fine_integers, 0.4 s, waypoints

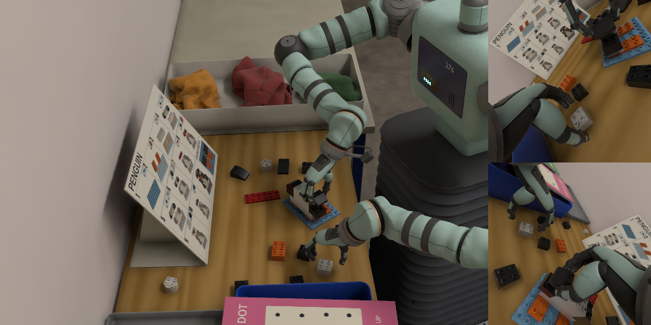R 416 19 90, 0 -1 -100, 98 22 0, 26, tips 13 18 105, 21 56 106, 6 57 105. L 458 172 43, 0 0 -100, -79 61 0, 54, tips 12 -6 104, 20 -72 105, 6 -72 105. Base. Camera 857 950 1083, -21 -73 -65, -94 33 -7
41595,1942,8993,19619,24475,-47,2577,1262,1805,10455,2078,5593,10564,649,5690,10527,45807,17186,4262,13864,-28132,40,5363,1231,-605,10439,2036,-7230,10522,577,-7227,10504,0,0,0

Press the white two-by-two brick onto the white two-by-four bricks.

41789,1695,6895,19752,24365,-52,1126,1524,4397,9659,1832,4135,10079,485,4583,10129,46249,17078,1504,14028,-28053,42,3740,1237,-1389,10441,2035,-6346,10522,517,-6346,10506,4,7,3
